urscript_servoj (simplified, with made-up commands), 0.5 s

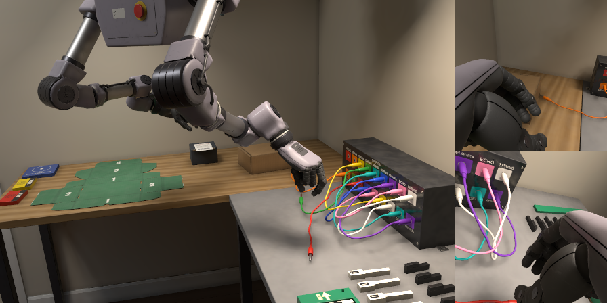R joints -55 12 118 -34 -66 112, 107 -420 167, 9 -1 -100, 7 -100 2, 23, tips 15 28 124, 22 65 125, 5 65 125, -11 40 66, -27 37 59. L joints -43 5 135 52 -46 -11, 257 131 252, 11 -66 -75, -97 8 -21, 22, tips 15 -28 124, 22 -65 125, 5 -66 125, -11 -40 66, -27 -38 59. Torso joints 685. Base. Camera -820 -897 596, 74 60 -29, 61 -79 -6
right: servoj([-0.9526, 0.2119, 2.0587, -0.6004, -1.1604, 1.9631])
right: rq_move(195)
right: set_thumb([0.015, 0.028, 0.124])
right: set_index([0.022, 0.065, 0.125])
right: set_middle([0.005, 0.065, 0.125])
right: set_ring([-0.011, 0.040, 0.066])
right: set_little([-0.027, 0.037, 0.059])
left: servoj([-0.7576, 0.0925, 2.3484, 0.8998, -0.7983, -0.1971])
left: rq_move(196)
left: set_thumb([0.015, -0.028, 0.124])
left: set_index([0.022, -0.065, 0.125])
left: set_middle([0.005, -0.066, 0.125])
left: set_ring([-0.011, -0.040, 0.066])
left: set_little([-0.027, -0.038, 0.059])
set_torso([0.685])
set_base([0.000, 0.000, 0.0000])

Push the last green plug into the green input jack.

right: servoj([-0.9538, 0.2111, 2.0587, -0.6012, -1.1599, 1.9634])
right: set_ring([-0.012, 0.040, 0.066])
right: set_little([-0.027, 0.038, 0.059])
left: servoj([-0.7598, 0.0940, 2.3490, 0.9007, -0.7970, -0.1972])
left: set_thumb([0.014, -0.029, 0.125])
left: set_middle([0.005, -0.067, 0.125])
set_base([0.030, 0.028, 0.2169])
